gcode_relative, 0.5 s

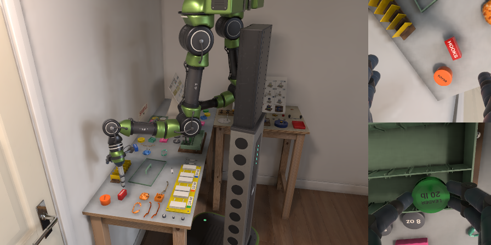R 281 -115 57, -1 0 -100, -26 96 0, 42, tips 0 -30 145, 12 29 146, -12 29 146. L 370 467 143, 30 -16 -94, -82 45 -34, 126, tips 0 75 145, 12 -74 147, -12 -74 147. Base. Camera -384 1289 893, 40 -81 -42, -90 -44 -1

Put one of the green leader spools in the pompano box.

T1 G91 G1 X0.0 Y0.1 Z-25.2 A0.1 B0.1 C0.1 S26.9
T1 M100 (thumb) 0.0 -3.6 0.3
T1 M100 (index) 0.0 3.1 0.1
T1 M100 (middle) 0.0 2.0 0.1
